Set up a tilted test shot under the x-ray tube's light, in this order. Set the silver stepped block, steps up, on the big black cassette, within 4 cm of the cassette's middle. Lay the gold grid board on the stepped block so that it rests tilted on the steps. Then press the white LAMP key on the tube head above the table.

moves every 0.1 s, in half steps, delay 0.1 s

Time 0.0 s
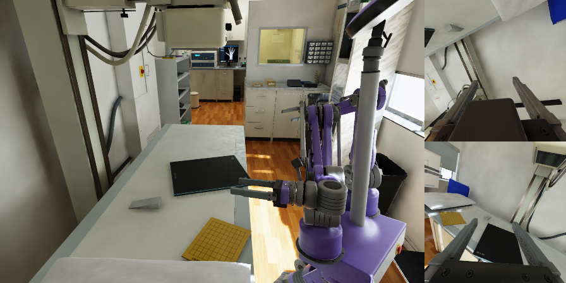C523 R602596567406507468467475591080e658556491 L516596398406507535465476409080e604570473

hold
L494502499499502498500
L489504498497504495500
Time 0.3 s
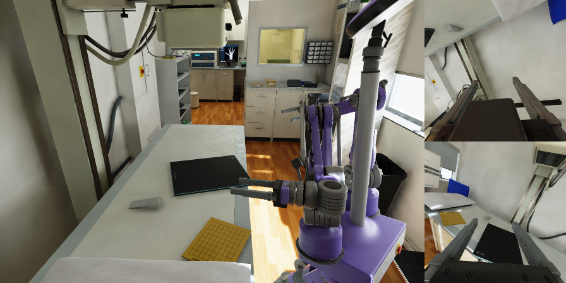C523 R602596567406507468467475591080e658556491 L516596398406507535465476409080e604570473

L475510495492506491500
L462516495486510488500
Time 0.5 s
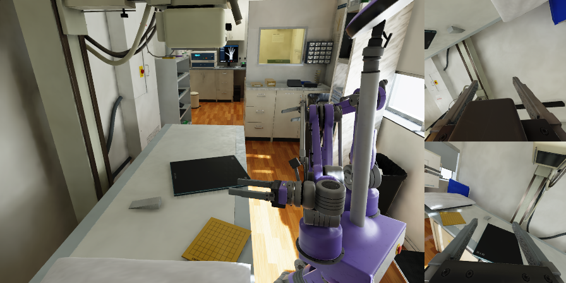C523 R602596567406507468467475591080e658556491 L514597398407510536463476411080e604569471

L451526495480514482500
L443532496476518480500
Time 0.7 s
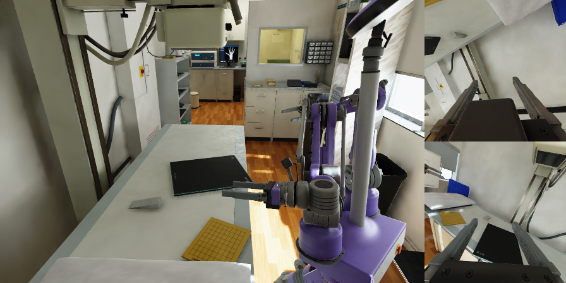C523 R603596567406507468467475591080e658556491 L510599398410517539457473414080e605566467

L441536499475518481500
L442540504475518481500
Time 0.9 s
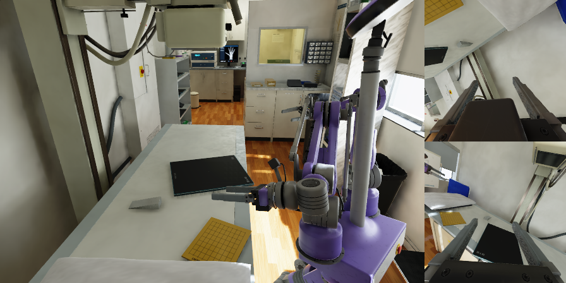C523 R603596567406507468467475591080e658556491 L503603397414527544449468420080e604563460

L442542508473520482500
L445542512471522483500
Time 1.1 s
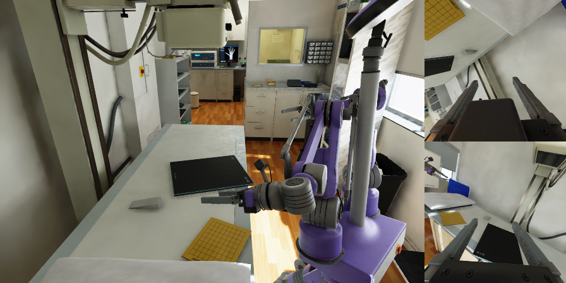C523 R602596567406507468467475591080e658556491 L497607398419537546442465427080e603561454

L446544513473522485500
L447546515472522488500
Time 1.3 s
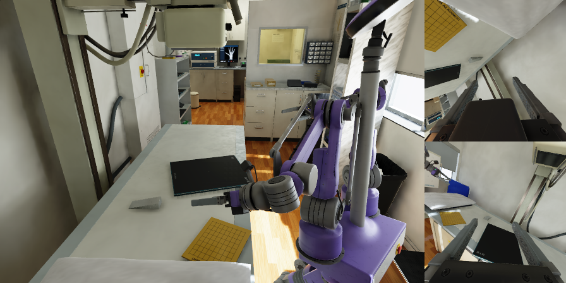C523 R602596567406507468467475591080e658556491 L490613400427548549432461438080e600558446

L447546518470522489500
L448544519470522489500
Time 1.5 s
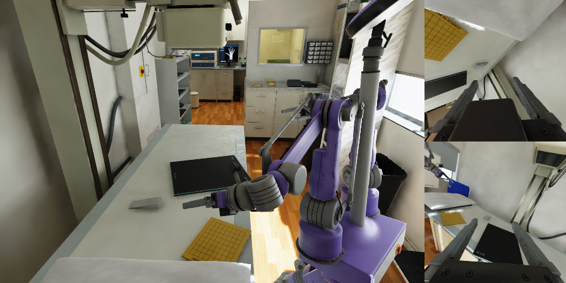C523 R602596567406507468467475591080e658556491 L486617401432554549427458446080e598557443

L449542521472522491500
L450542523473524492500
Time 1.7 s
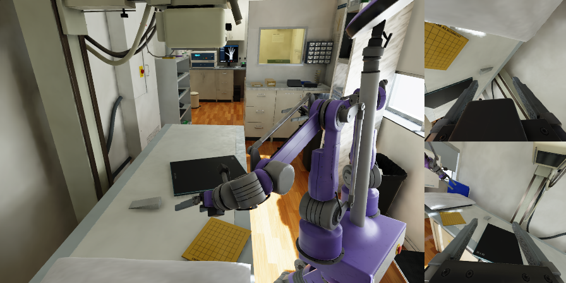C523 R602596567406507468467475591080e658556491 L480621403438562548421456457080e595557439

L451542527472524495500
L450542530472524495500
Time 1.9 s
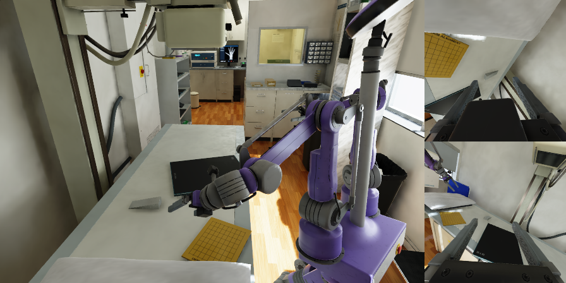C523 R602596567406507468467475591080e658556491 L475626406445569547417454469080e591556436

L451542531472526495500
L451542531472526498500
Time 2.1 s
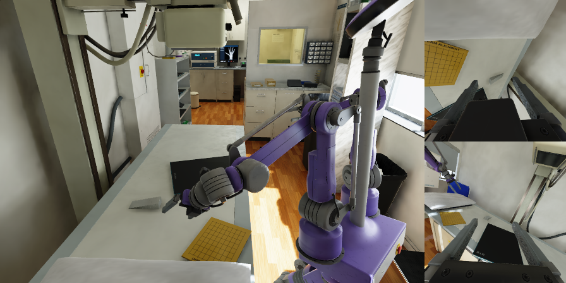C523 R603596567406507468467475591080e658556491 L469630409450574545414453482080e587557433

L452540533473526499500
L453538538473526499500
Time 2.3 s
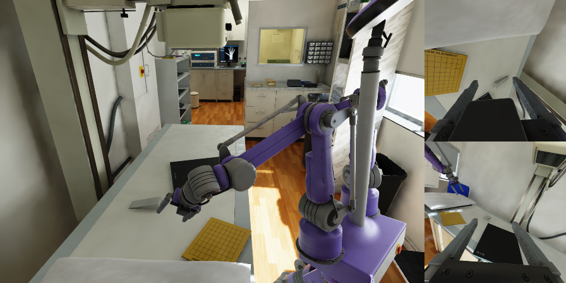C523 R602596567406507468467475591080e658556491 L464635412455579541412452495080e582557431

L453538540473526499500
L452538543474528501500
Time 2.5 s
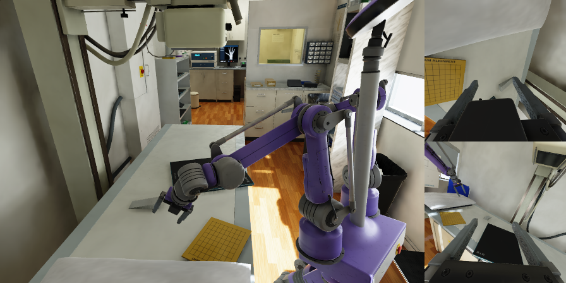C523 R602596567406507468467475591080e658556491 L459639417459583537412453509080e578558430

L453536545475528503500
L455536548475528503500
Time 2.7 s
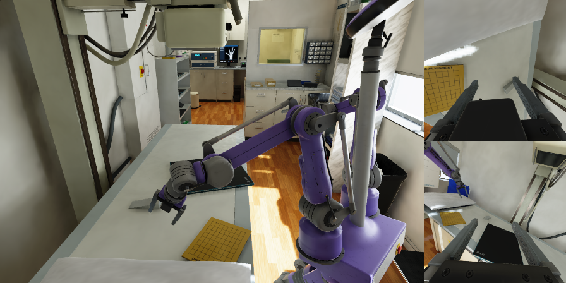C523 R602596567406507468467475591080e658556491 L453644423463587533415454525080e571560430

L458534551475528503500
L457534554476528504500
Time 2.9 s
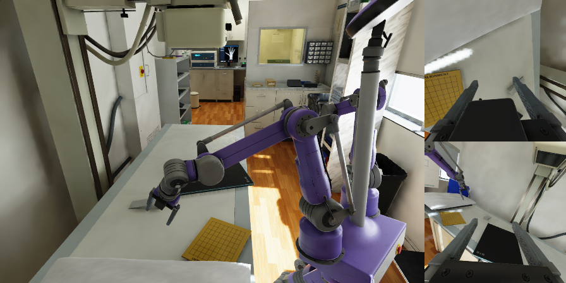C523 R602596567406507468467475591080e658556491 L449647427465589529417456535080e568561430

L458532556475528505500
L458532559475528505500
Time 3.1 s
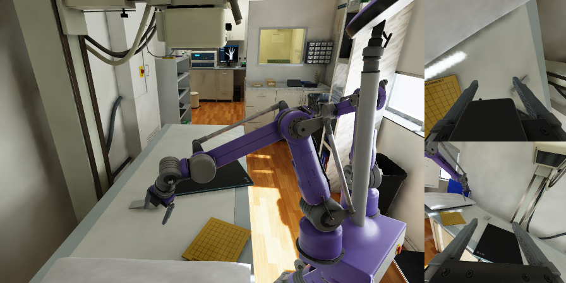C523 R602596567406507468467475591080e658556491 L444651432466591525422458547080e564562431

L460530562477530506500
L462530565479530508500
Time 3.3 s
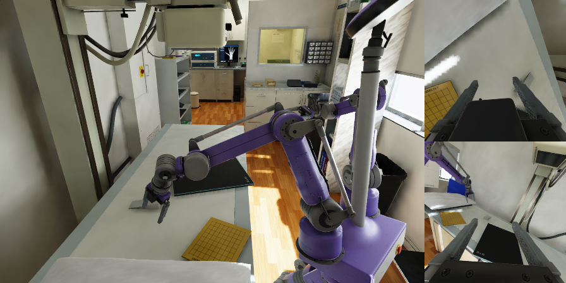C523 R602596567406507468467475591080e658556491 L439655440467592519431463562080e558565434

L465530568479530508500
L464528571479530508500
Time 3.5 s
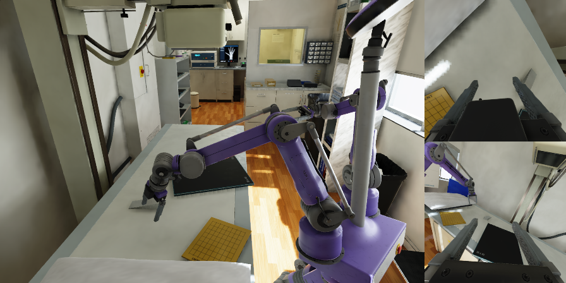C523 R602596567406507468467475591080e658556491 L436657446466593516437465570080e556566435

L466526574479530508500
L470526577478530510500
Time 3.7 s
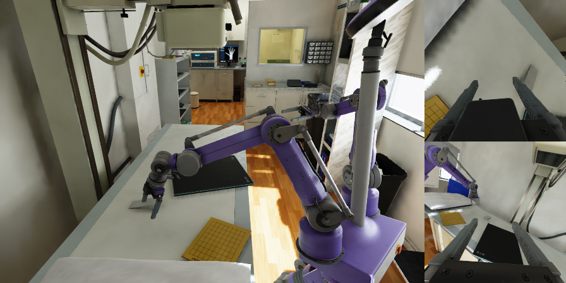C523 R602596567406507468467475591080e658556491 L432660453466593512446470579080e553569437

L473526580478530510500
L475524583480530509500
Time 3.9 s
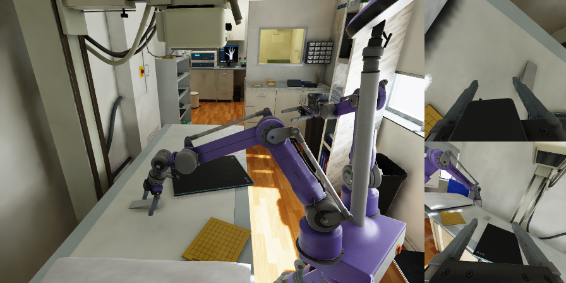C523 R602596567406507468467475591080e658556491 L429663462463593509457475587080e550571440

L477524586481530511500
L481524589481530511500
